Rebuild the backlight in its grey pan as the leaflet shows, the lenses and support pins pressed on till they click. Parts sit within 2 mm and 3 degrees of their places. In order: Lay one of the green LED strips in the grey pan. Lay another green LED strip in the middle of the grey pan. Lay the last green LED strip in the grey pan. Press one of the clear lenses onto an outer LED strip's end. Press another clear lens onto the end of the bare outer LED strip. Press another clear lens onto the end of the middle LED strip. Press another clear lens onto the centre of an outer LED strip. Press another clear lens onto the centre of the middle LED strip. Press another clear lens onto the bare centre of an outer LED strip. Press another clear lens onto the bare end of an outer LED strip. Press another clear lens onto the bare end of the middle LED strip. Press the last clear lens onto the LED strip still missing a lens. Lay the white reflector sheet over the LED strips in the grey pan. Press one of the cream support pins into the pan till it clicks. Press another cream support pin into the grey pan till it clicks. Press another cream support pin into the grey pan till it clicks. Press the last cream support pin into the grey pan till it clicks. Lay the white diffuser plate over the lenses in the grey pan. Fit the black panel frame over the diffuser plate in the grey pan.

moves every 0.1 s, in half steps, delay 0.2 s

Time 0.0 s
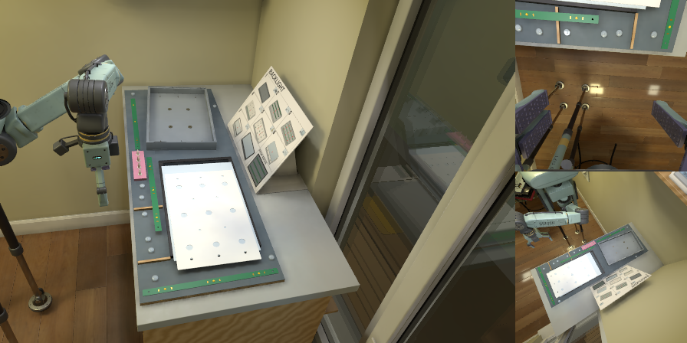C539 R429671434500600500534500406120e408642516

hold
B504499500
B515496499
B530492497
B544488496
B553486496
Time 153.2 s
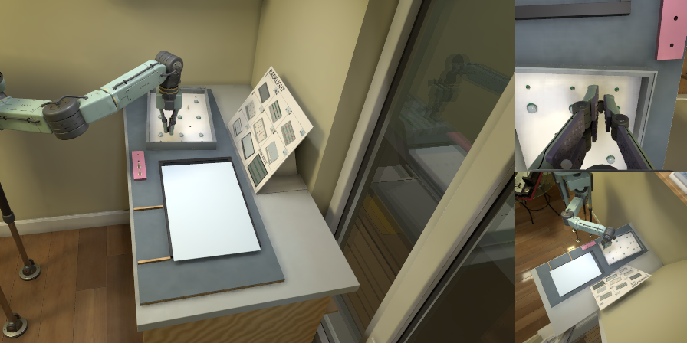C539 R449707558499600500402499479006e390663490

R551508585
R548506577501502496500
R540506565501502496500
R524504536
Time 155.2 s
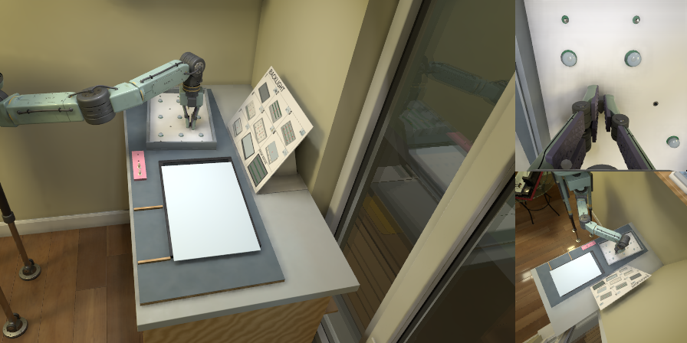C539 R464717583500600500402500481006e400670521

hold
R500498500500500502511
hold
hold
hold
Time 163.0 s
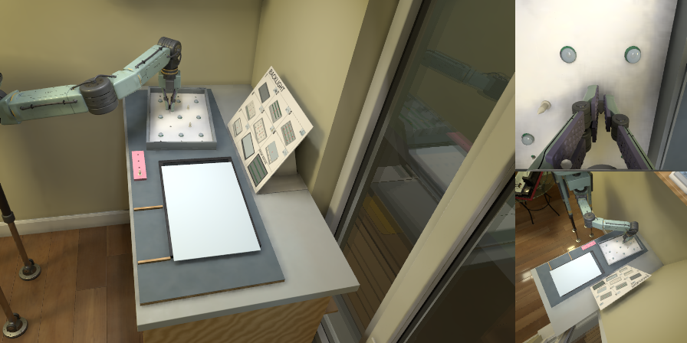C539 R440717611500600500402500482006e399667531

hold
R500498498500500498511
hold
R502498498500500500500
Re498492502
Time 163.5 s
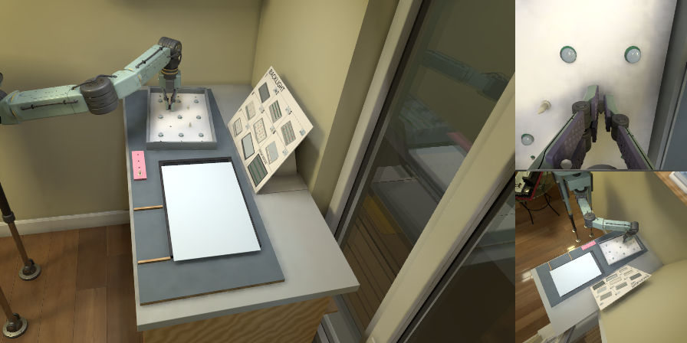C539 R440717611500600500402500482006e399667531

hold
R500498498
hold
hold
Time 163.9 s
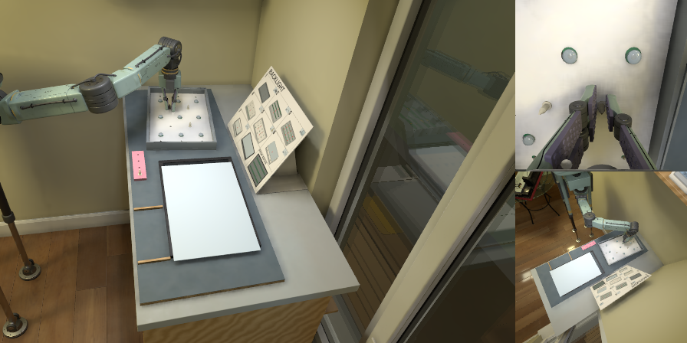C539 R440717611500600500402500482015e399666531

R499476494
R499436482
R497424455500498500500
R494448422500496500503e489470431
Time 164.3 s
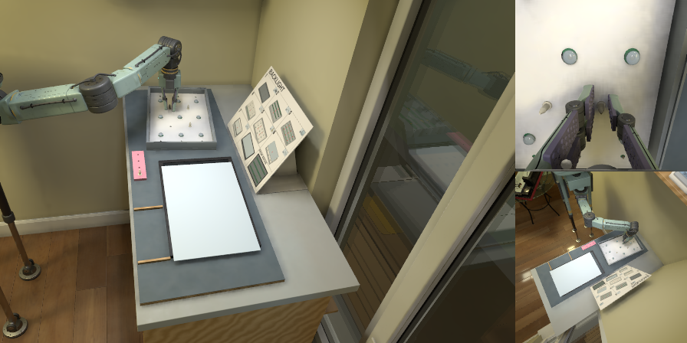C539 R440715611500600500402500482018e399665531

R495482396e486482400
R494500388500498502500e483496394
R494506388500498502500e480502399
R492508385e474504400
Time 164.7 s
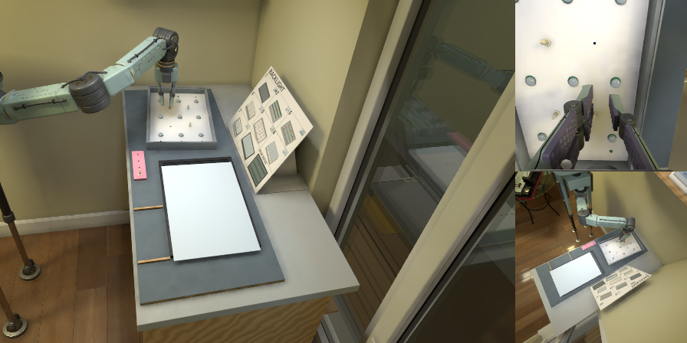C539 R439704595501600500402501480021e396659517

R492508385500498502500e467504403
R492508387500496502500
R494508390
R494508390498498502500
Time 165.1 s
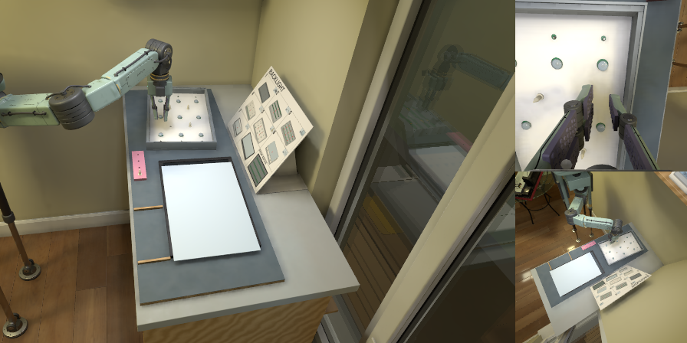C539 R437705571501600501402501479021e391660495

R494508388498498502500e452508423
R494508390e449506429
R492506387500498500500e447512430
R492506389500496500500e446514436
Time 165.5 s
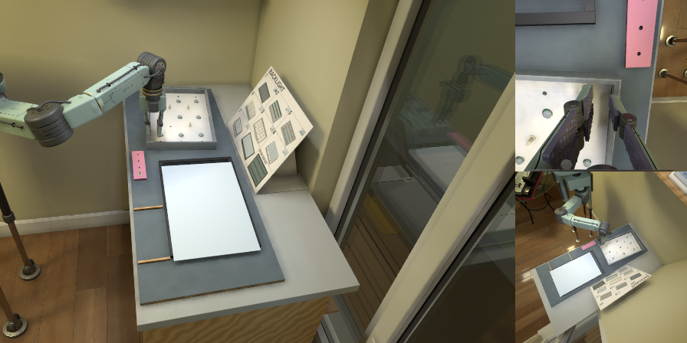C539 R436707547500600500403500476021e381662477

R494508386e445512442
R494508390498498502500
R494510402498498502500
R494516422
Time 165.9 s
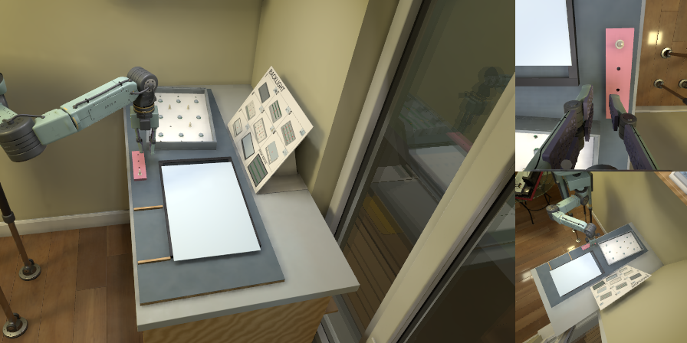C539 R435708523500600501403501475021e369665462

R498518451500498500500
R499510480
hold
hold
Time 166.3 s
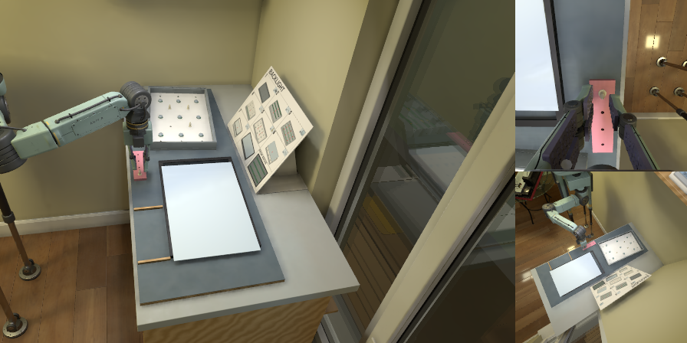C539 R433711506500600501404500473021e361669455

R500500500
R500508500
R500524502e498504498
R500530502
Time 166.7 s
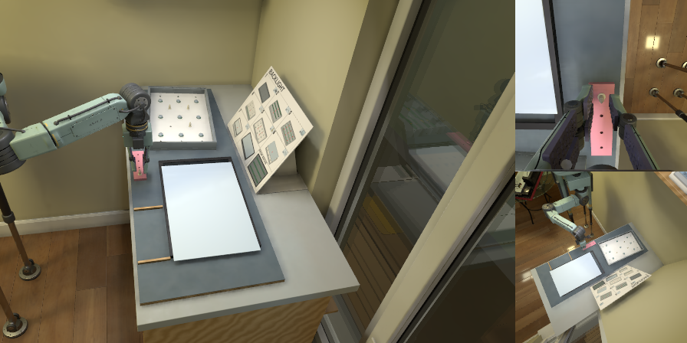C539 R433711505500600500404500473021e361669455

R500526500
R500518500
hold
hold
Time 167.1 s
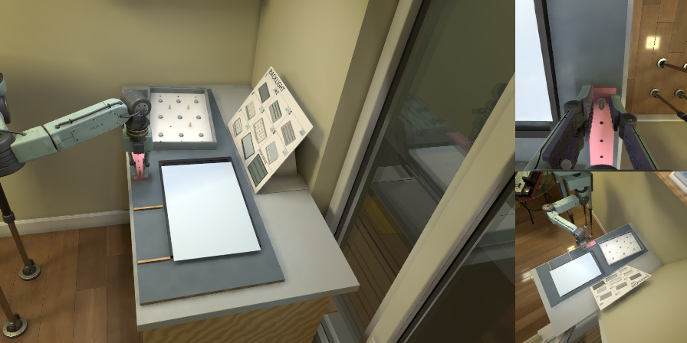C539 R433717505500600500404500473021e360671454

R500500500498500500479
R500500500
hold
hold
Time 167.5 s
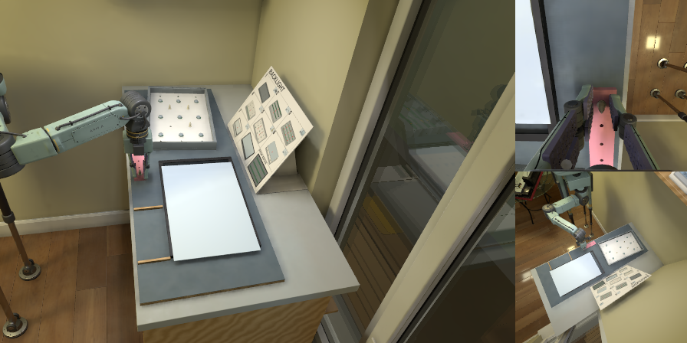C539 R433718505500600500404500473020e360672454

hold
R500500500
hold
hold
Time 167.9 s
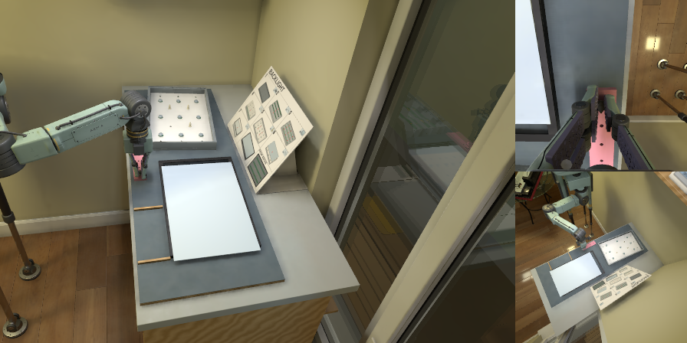C539 R433718505500600499404500473007e361671454

R500496500
R500480502
R501460508500502500500
R506446537500504500500
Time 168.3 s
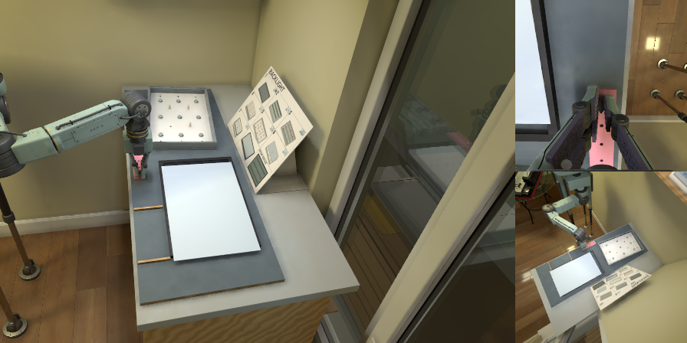C539 R433717505500600499404500473006e361671454

R511444569e538464539
R517460592500502500500e550466551
R518480600500504500500e554476555
R517494606e557486560
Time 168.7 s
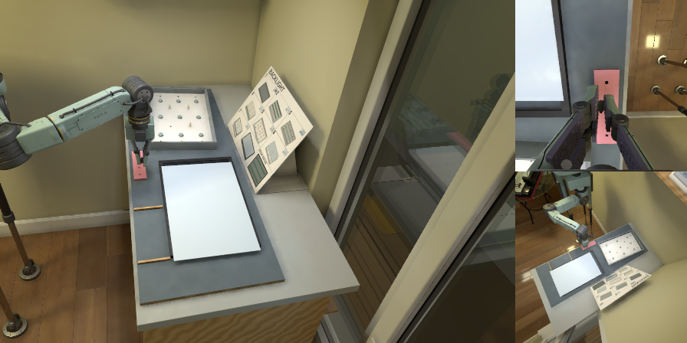C539 R434707513500600499403500475006e365666459

R519498606502502500500e556490564
R519500608502504500500
R517500606
R519500608500502498500
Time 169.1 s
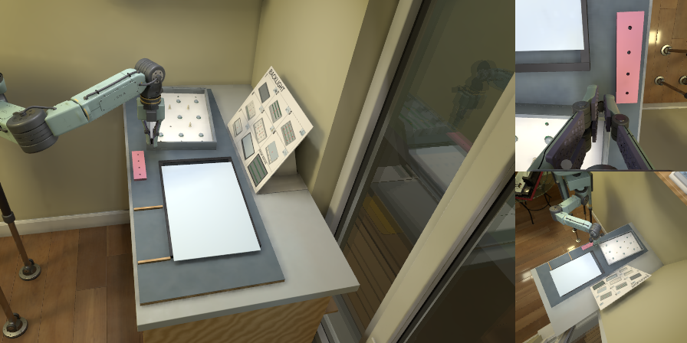C539 R438704536499600499403499477006e377662472

R519500606500502498500e544492580
R517502606500504498500e537492581
R518506602e535498583
R516518588500502498500e529506572
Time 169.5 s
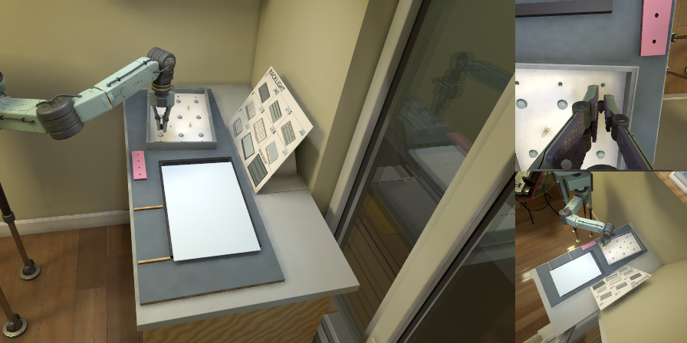C539 R442705559499600499402499479006e388661489

R513524569500504498500
R506518539
hold
R500500500
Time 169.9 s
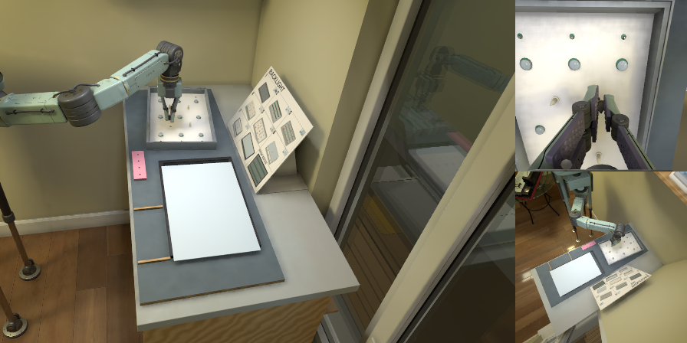C539 R446708578500600499402499482006e395661505

R500500498
R500506500
R500524498
R500544498502498500500
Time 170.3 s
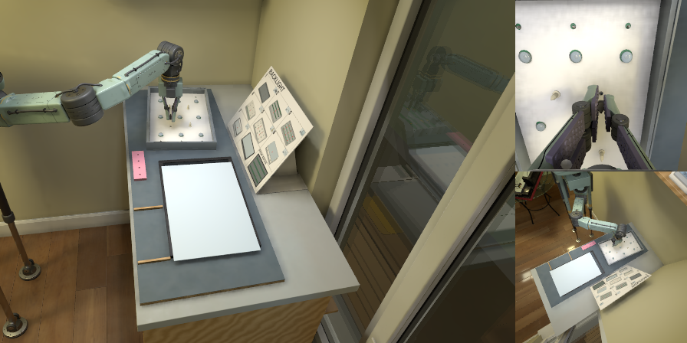C539 R446708580500600499402500482006e395662506

R500546498
R500536500
R500526498
R500526500e502506500
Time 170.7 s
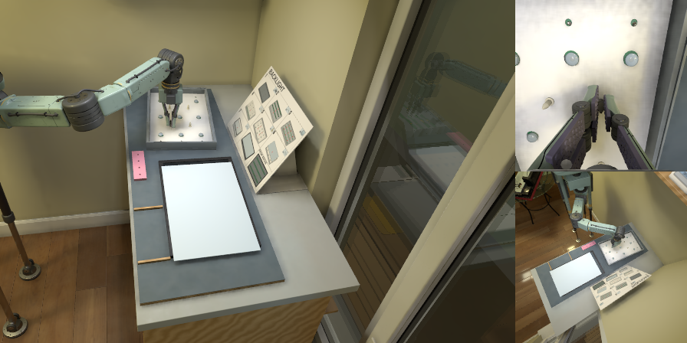C539 R446716580500600500402500481007e396666505

R500512500e500496502
R500498498
R500496498
hold
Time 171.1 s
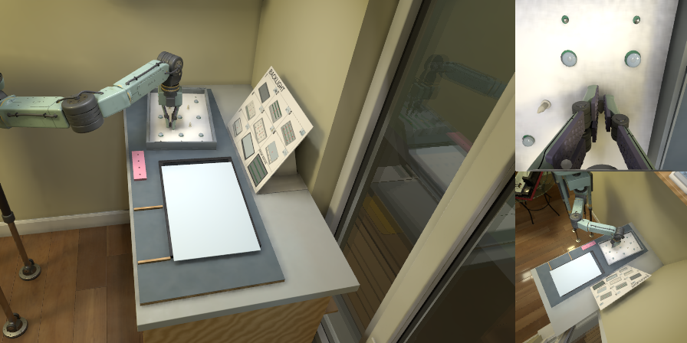C539 R446717580500600501402500481006e396666504

hold
R500496498500502500511
hold
hold
hold
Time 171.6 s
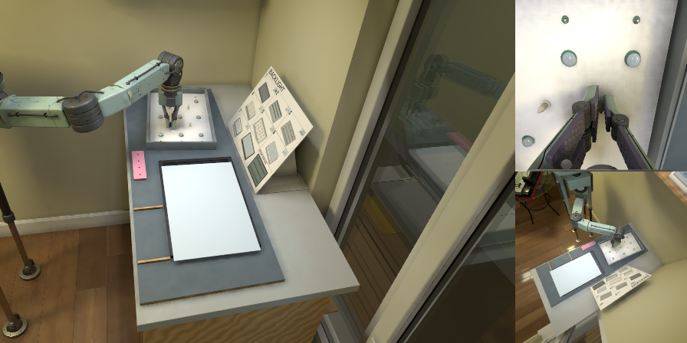C539 R446717580500600500402500482007e396666504

hold
hold
R500486498500500500532
R503464492
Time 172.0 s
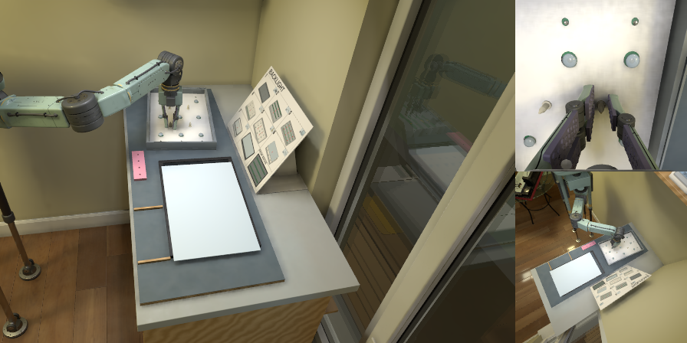C539 R446717579500600500402500482018e396666504

R509454469500494500500
R519462434500488500500
R527480409500482500500e480492450
R528496401500480502500e476496445
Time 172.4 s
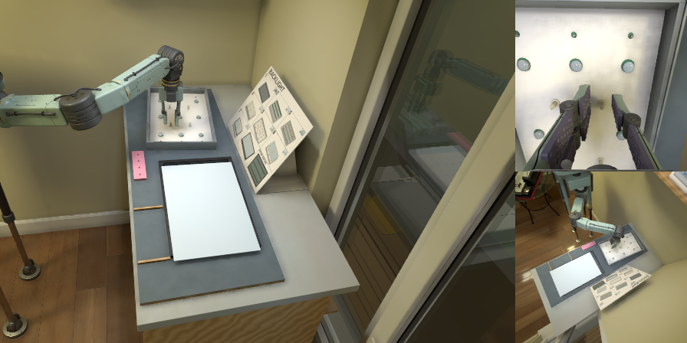C539 R447709575500600500402500479032e395664503

R529502399498480502500
R529504399498480500500
R529506399500480500500
R529504397500480500500e479508456
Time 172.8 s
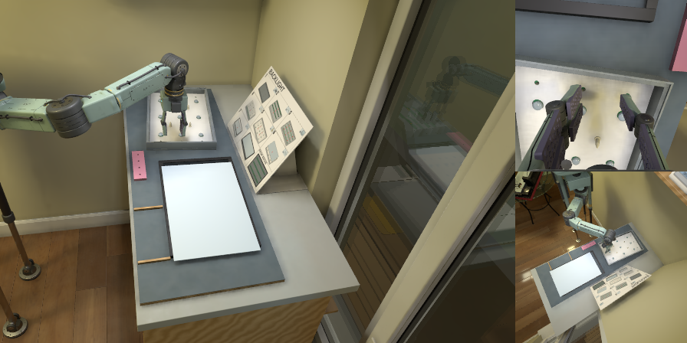C539 R453708553500600500406500465050e391663492

R528504401500480500500e478504462
R529504399498478500500e479506466
R527506399498478500500e484512471
R529504399498480500500e487508478
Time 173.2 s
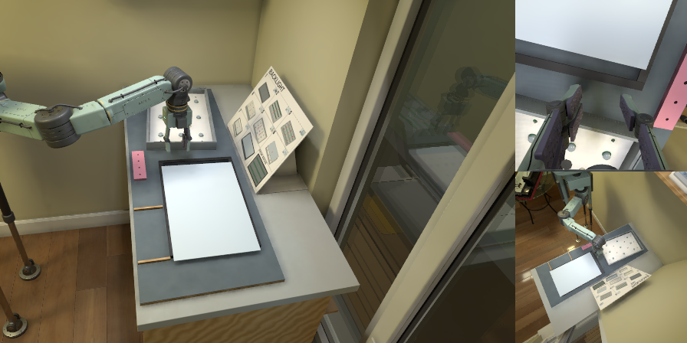C539 R460709532500600501413500451050e386666483

R528502401500480500500e489508482
R528502401500480500500e494504489
R528504401498480500500e495504493
R529506399498480498500e499504496
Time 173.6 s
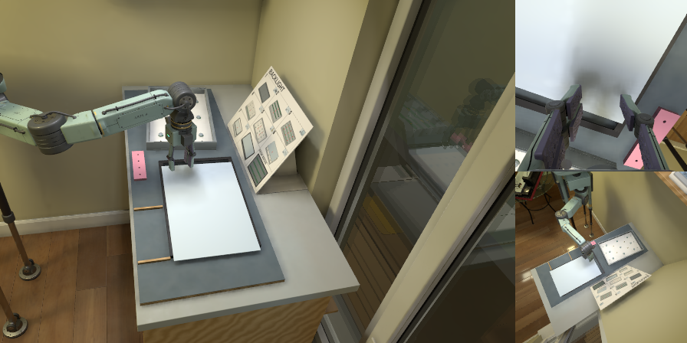C539 R466710510499600501422500438050e384668478

R528506401498480498500e504504503
R529504399498478500500e512504516
R527502409498478500500e520502528
R522504427498480500500
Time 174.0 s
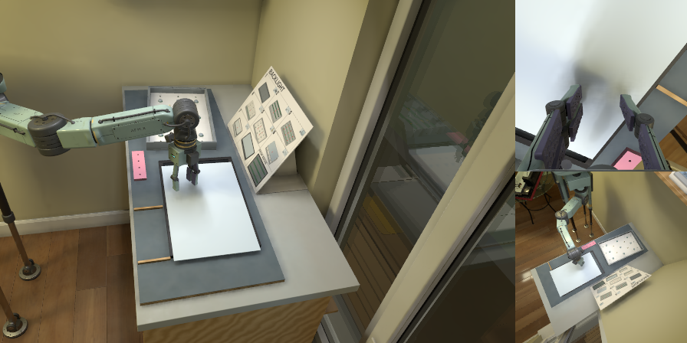C539 R472711488500600500432500427050e384669477

R514502450498484498500
R507500479
hold
hold
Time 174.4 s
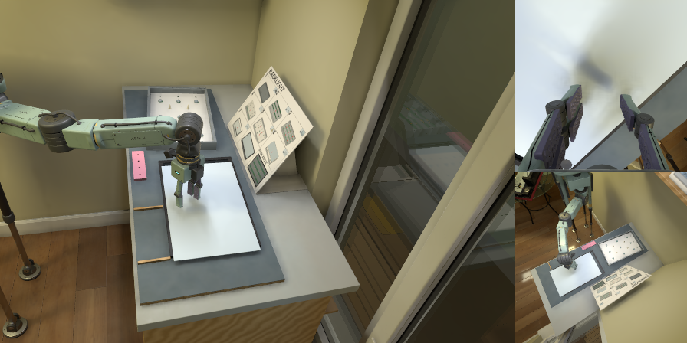C539 R475712474500600500442500418050e388670483

hold
R502524500
R500542498
R487534492
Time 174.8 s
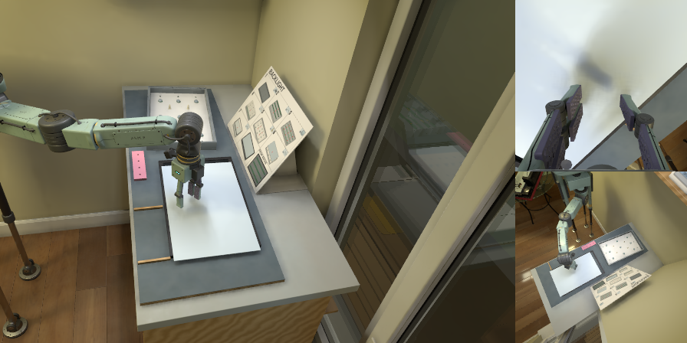C539 R476712474500600500442500418050e388670483

R468510483500498500500
R440506468e442500422
R422506457e422500408
R411506451502498498500e404504405
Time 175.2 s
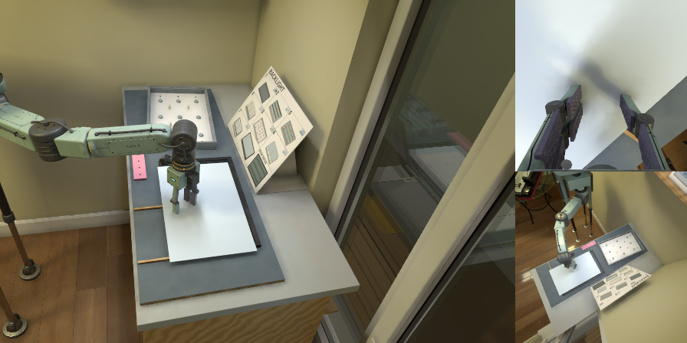C539 R471717472501600500443500418050e384673476

R410508453503498494500e397504412
R422510459503500494500
R437504465502500500490
R461482479502500502490
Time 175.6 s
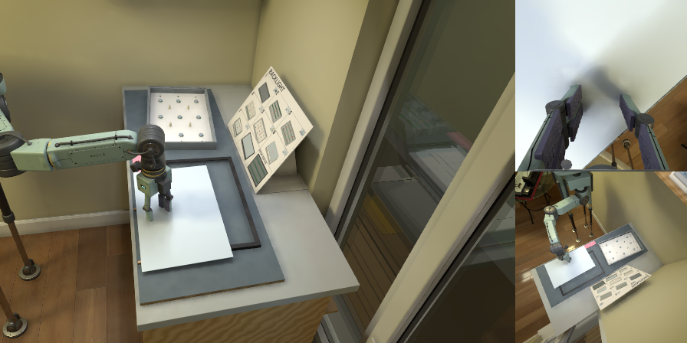C539 R453717462504600500444503417050e364672457

R485462493500500502490
R498464500500500502477
hold
hold
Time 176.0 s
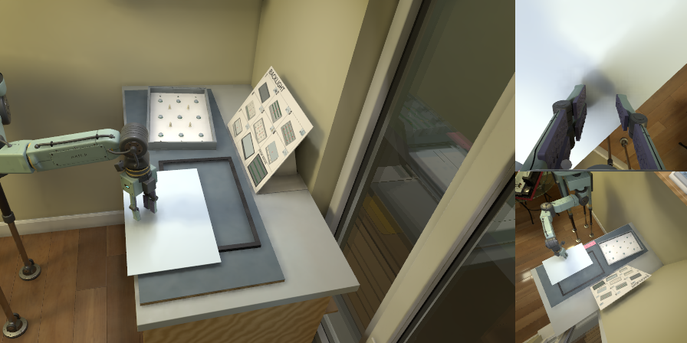C539 R446712459504600501444503417038e356672451

hold
hold
hold
R483500495513500492500
R467498491525500484500
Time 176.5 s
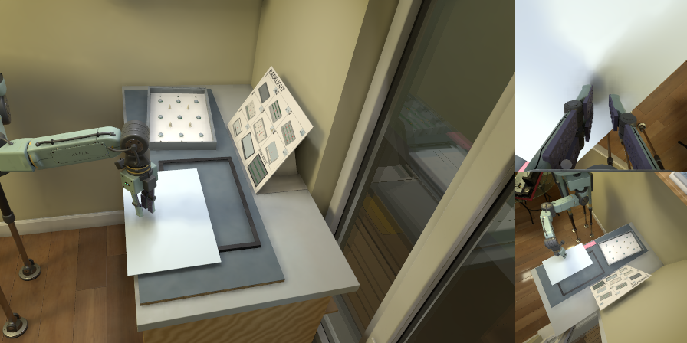C539 R447712459504600501444503418020e356671452

R462498486530500481500e426536459
R463500488531500481500e429540464
R467500489531500481500
R469500489531500481500
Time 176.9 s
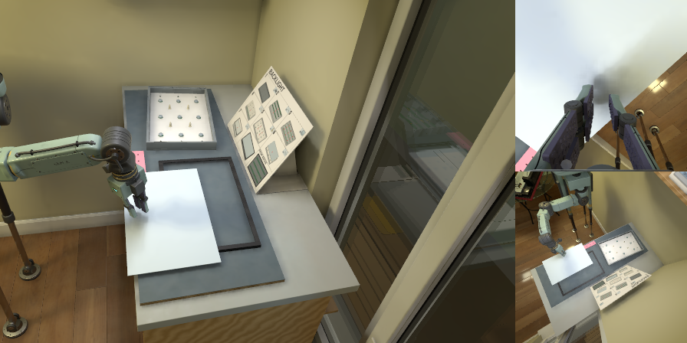C539 R441711457513598515445520419020e346676446

R471502489532500481500
R475504490532500481500
R475506490532500481500
R479504493532500481500
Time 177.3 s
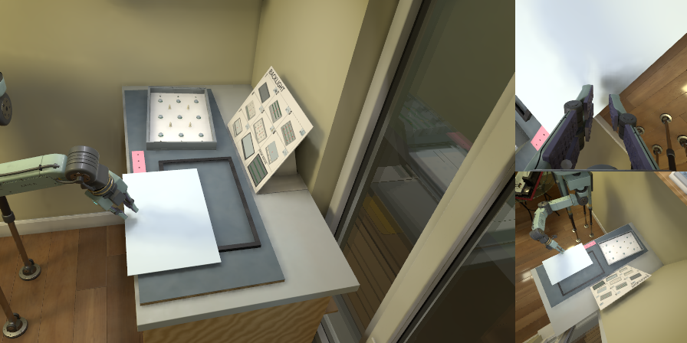C539 R435711455527589537449546427020e333687440

R481506493531500483500e464556500
R483508493531500483500
R485510493532500481500
R487510496530500481500
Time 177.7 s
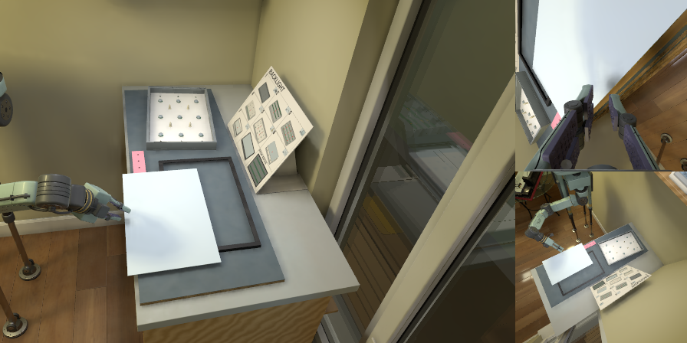C539 R430712453539573556457568440020e324700440

R487512496530500481500
R488514496532500481500
R491516494531500483500
R492518497531500483500
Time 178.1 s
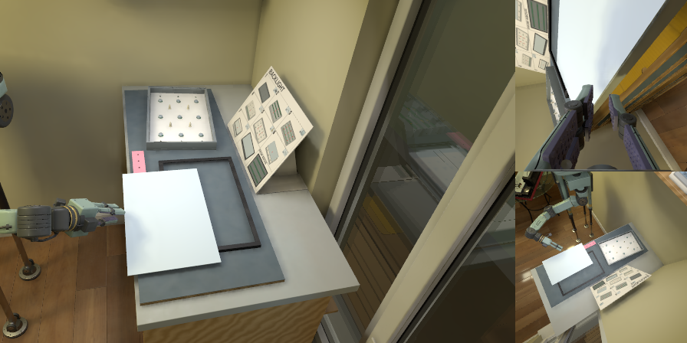C539 R426715452548552570469585458020e319714442

R494516499530500481500e496554522
R496518497530500481500e498552524
R496520497532500481500e504552527
R498522500529500482500
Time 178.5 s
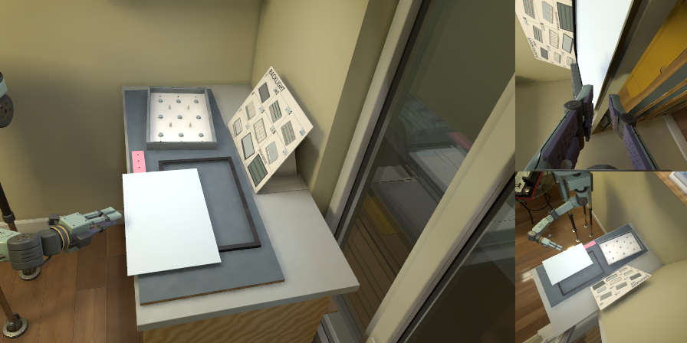C539 R425718451554528579481596479020e318727447

R498514502518500489500
hold
R500500500
hold
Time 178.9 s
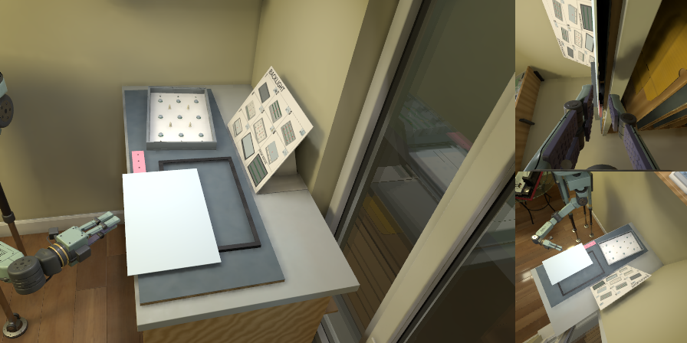C539 R424722451556506583493600498020e318737452

R508500501
R540500513
R571500522
R556500519
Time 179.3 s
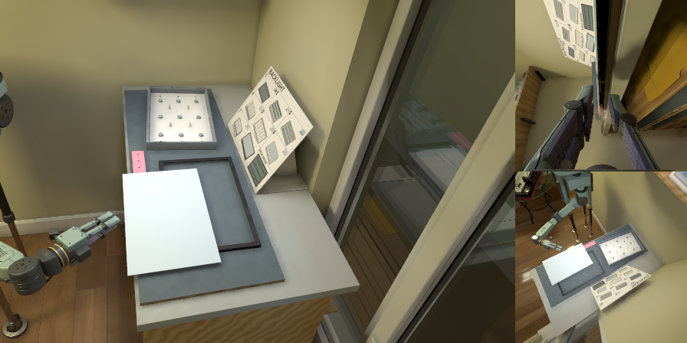C539 R425722451556506583493600498020e319737452

R521500507
hold
R500500500502500500480
hold
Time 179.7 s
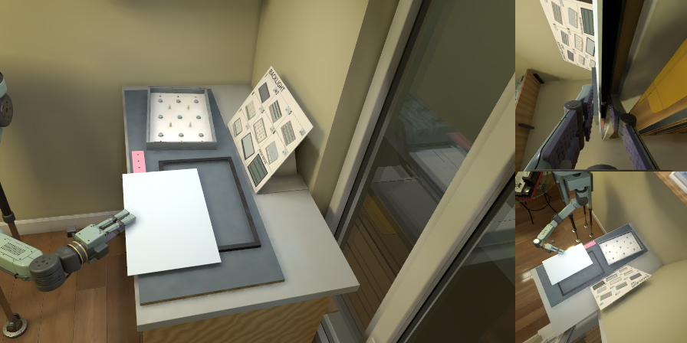C539 R435722454555506583493600498020e326735452

R500500500500500500500
hold
hold
hold
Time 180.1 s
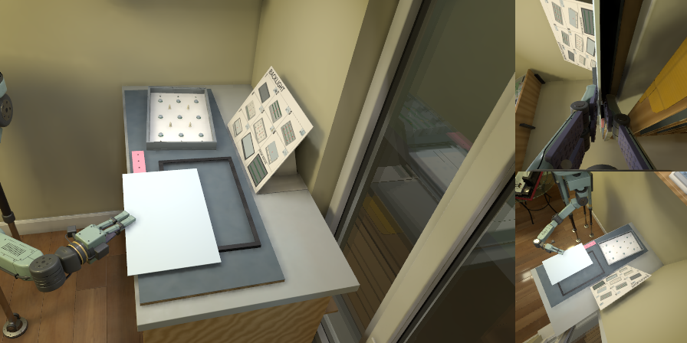C539 R435722454555505583493600498005e326735452

hold
hold
hold
hold
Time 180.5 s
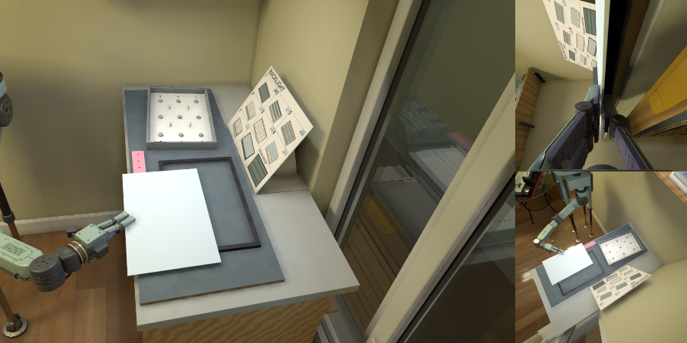C539 R435721454556504583495600498002e327735452

R500490498e493486491
R500470502
R497440516
R496422538502502502500
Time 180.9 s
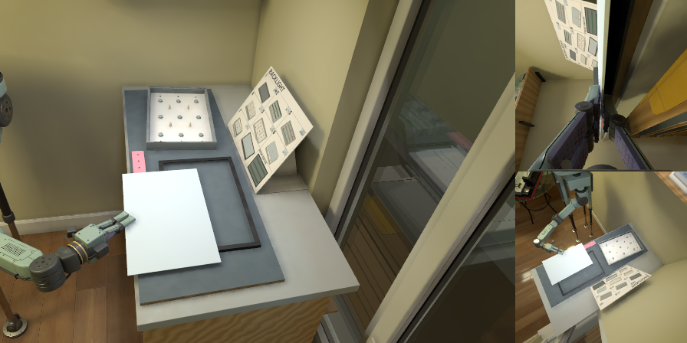C539 R435720454555504583496600498002e326735452

R493434568e476506500
R491460592500502498500e470522509
R491480604e473536518
R490492608e478540523
